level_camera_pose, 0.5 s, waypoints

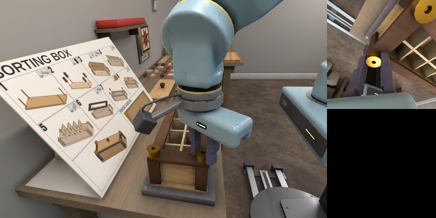R 46 211 250, 0 100 -1, -62 1 79, 24. Base. Camera 297, -3 46 89, 100 7 0
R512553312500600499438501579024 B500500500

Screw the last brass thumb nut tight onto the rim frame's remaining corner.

R511554311501600499407501536039
